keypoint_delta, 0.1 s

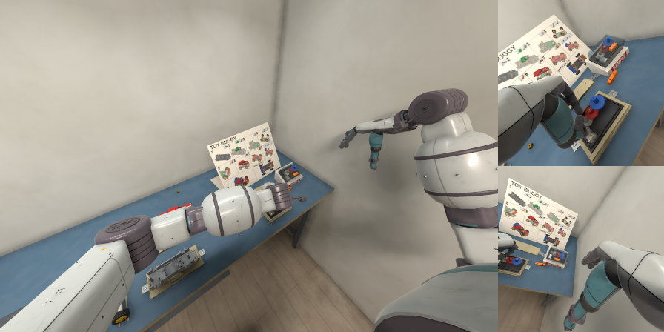R 423 376 528, 0 100 0, -33 0 94, 119, tips 21 -14 152, 30 130 154, 6 130 155. L 101 660 509, -1 100 7, 17 7 -98, 0, tips 24 -46 134, 28 -68 136, 8 -54 84. Base. Camera 708, 0 64 77, 100 0 0

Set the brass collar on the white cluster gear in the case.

R500500500 L500503500t501497498i501503498m500500500 B500500500
